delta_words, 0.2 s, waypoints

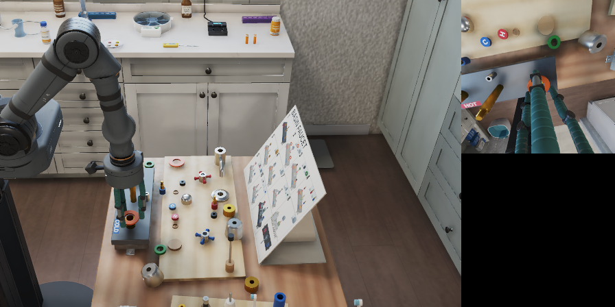R -247 999 1025, 0 100 0, 59 0 -81, 51. Base. Camera 1093, 2 60 80, 100 -4 0

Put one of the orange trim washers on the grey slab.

R right 1 down 3 away 1 tipaway 0 close 4 B500500500
